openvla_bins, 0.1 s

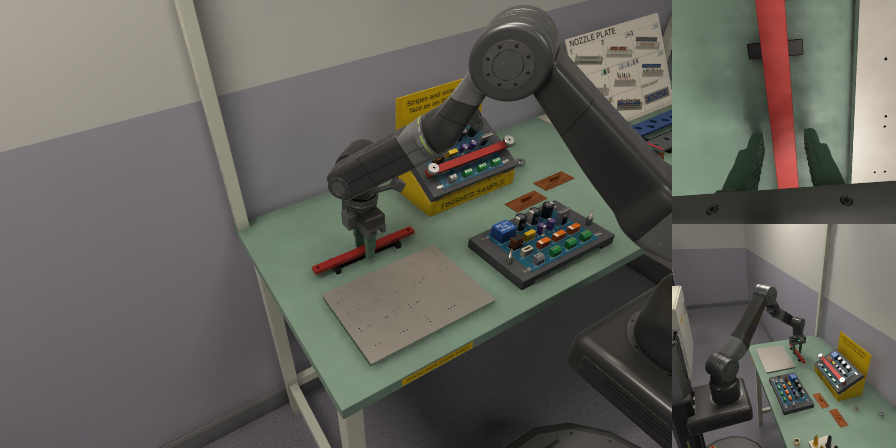R 66 53 1035, 9 79 61, 47 51 -72, 36. Base. Camera 693, -8 -79 -61

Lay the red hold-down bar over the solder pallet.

128 128 128 128 128 128 1 128 128 128
